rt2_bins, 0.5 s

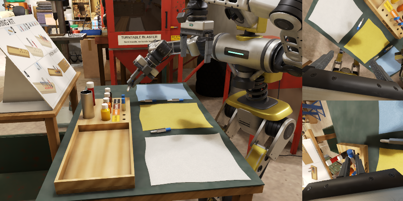R 430 -300 111, 64 -28 -72, -67 27 -69, 16. L 342 7 275, 0 0 -100, 0 -100 0, 110. Base. Camera 937 634 453, -51 -78 -37, -83 55 -1

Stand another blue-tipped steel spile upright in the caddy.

0 136 134 128 82 143 170 255 128 128 128 128 128 128 0 128 128 128
